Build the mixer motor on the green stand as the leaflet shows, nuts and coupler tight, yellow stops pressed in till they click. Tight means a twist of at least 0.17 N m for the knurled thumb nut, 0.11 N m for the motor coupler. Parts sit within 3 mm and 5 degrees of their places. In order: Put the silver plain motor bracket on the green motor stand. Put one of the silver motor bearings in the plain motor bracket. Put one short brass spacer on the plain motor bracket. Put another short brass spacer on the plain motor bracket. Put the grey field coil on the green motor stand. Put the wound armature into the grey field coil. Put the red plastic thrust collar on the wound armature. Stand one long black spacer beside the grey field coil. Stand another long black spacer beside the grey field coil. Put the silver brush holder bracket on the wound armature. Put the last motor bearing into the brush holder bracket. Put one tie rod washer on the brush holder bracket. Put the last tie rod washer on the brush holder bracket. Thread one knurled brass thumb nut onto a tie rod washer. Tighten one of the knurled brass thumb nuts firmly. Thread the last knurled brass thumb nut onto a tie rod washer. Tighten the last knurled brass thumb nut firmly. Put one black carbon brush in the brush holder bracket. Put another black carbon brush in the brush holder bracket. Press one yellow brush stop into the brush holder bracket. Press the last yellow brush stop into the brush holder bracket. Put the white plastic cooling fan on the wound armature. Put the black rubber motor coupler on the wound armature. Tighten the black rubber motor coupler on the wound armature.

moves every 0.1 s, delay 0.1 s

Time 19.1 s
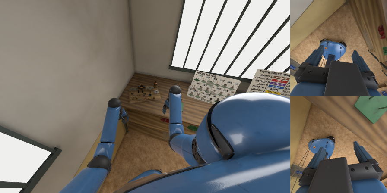C548 R550684375500600500588500547094e545648299 L454684347500600500588500547094e450638268 E473549

hold
B501500499
B503500495
R500500500 L500500500 B506500489
B509501483
B513501478
B516501473
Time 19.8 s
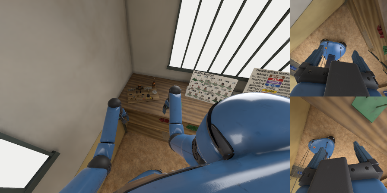C548 R549684376500600500588500547094e545648299 L454684347500600500588500547094e450638269 E473549

B518500469
B520500464
B523501459
B526501455
B528500451
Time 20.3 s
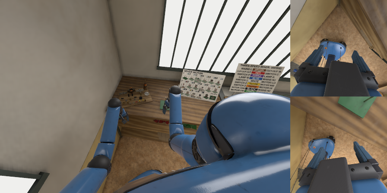C548 R550684375500600500588500547094e545648299 L454684347500600500588500547094e450638268 E473549

B530500447
B531501444
B533501442
B534500440
B535500438
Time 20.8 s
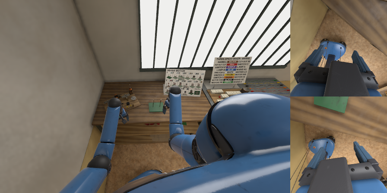C548 R550684375500600500588500547094e545648299 L454684347500600500588500547094e450638268 E473549

B536500436
B537500436
B537500435
B537501435
B537501436
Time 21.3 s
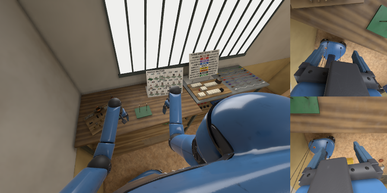C548 R550684375500600500588500547094e545648299 L454684347500600500588500547094e450638268 E473549

B536500437
B535500438
B534500440
B533500442
B531500445
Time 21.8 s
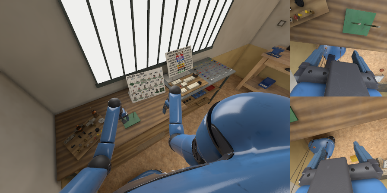C548 R550684375500600500588500547094e545648299 L454684347500600500588500547094e450638268 E473549

B529501448
B527501451
B525501455
B523501460
B521501465
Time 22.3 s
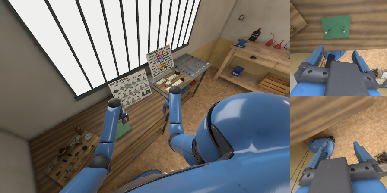C548 R550684375500600500588500547094e545648299 L454684347500600500588500547094e450638268 E473549

B518500469
B515500473
B512501479
B509501484
B505500489
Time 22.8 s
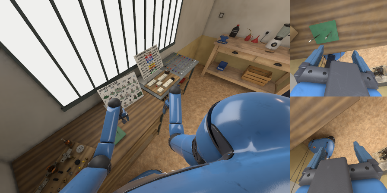C548 R550684375500600500588500547094e545648298 L454684347500600500588500547094e450638267 E473549

B502500495
hold
hold
hold
hold
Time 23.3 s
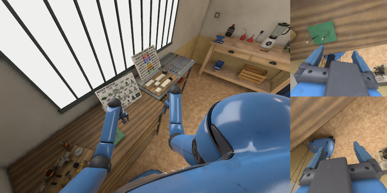C548 R550684375500600500588500547094e545648299 L454684347500600500588500547094e450638268 E473549

hold
E511502
E535506
E569511
E601517
